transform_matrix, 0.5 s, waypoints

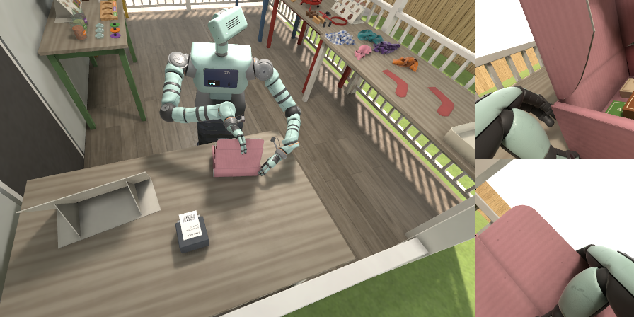R 598 98 1042, 62 20 -76, 72 24 65, 70, tips 13 -2 105, 17 80 106, 3 81 105. L 566 223 846, 3 -53 -85, -89 37 -27, 44, tips 12 -11 105, 18 -68 106, 4 -68 105. Base. Camera 1258 4 1839, -61 8 -79, 3 100 7
right matrix: -0.310 0.722 0.618 0.598 0.951 0.237 0.200 0.098 -0.002 0.650 -0.760 1.042; gripper: 0.070; thumb: 0.013 -0.002 0.105; index: 0.017 0.080 0.106; middle: 0.003 0.081 0.105
left matrix: -0.459 -0.888 0.030 0.566 -0.759 0.374 -0.533 0.223 0.462 -0.268 -0.845 0.846; gripper: 0.044; thumb: 0.012 -0.011 0.105; index: 0.018 -0.068 0.106; middle: 0.004 -0.068 0.105
base: 0.000 0.000 0.000

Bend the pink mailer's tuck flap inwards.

right matrix: -0.309 0.487 0.817 0.582 0.951 0.157 0.266 0.101 0.001 0.859 -0.512 1.038; index: 0.018 0.081 0.105
left matrix: -0.459 -0.888 0.031 0.566 -0.759 0.374 -0.533 0.224 0.462 -0.268 -0.845 0.846
